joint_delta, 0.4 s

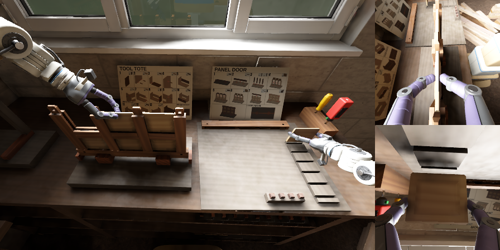R joints 46 55 -86 53 13 2 -2, 580 -547 105, 88 -1 -47, 1 100 0, 107, tips 0 -62 147, 0 61 147. L joints 106 38 -110 65 -62 47 128, 495 241 313, 2 -62 -79, -100 0 -2, 6, tips 0 12 145, 0 -11 146. Torso joints 617. Base. Head 0 46. Camera 98 -2 668, 69 0 -72, 0 -100 0

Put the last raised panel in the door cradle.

R554633494725444488436485t500510502i500484502 L509503495498492507494530t500515500i500485500 B500500500
